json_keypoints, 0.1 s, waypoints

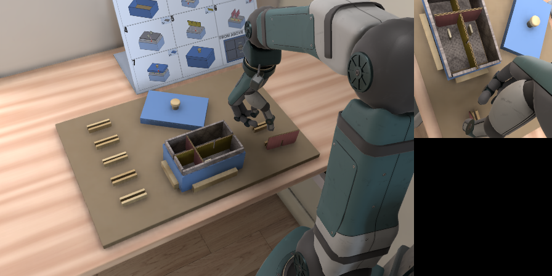R 302 -246 106, -60 0 -80, 80 0 -60, 13, tips 15 20 124, 19 53 108, 6 43 75. Base. Camera 117 355 777, 30 -57 -76, -85 -52 6
{"arm": {"points": [374.4, -245.8, 202.2, 288.8, -246.1, 116.4, 315.2, -245.9, 96.5], "thumb": [15.4, 20.1, 124.4], "index": [19.3, 52.8, 108.0], "middle": [6.3, 43.5, 74.6]}, "base": [0.0, 0.0, 0.000]}

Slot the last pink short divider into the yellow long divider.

{"arm": {"points": [338.2, -309.9, 201.6, 259.3, -276.2, 116.0, 283.8, -286.6, 95.8], "thumb": [15.4, 19.9, 124.4], "index": [19.3, 53.0, 108.1], "middle": [6.2, 43.5, 74.9]}, "base": [0.2, 0.0, 0.001]}
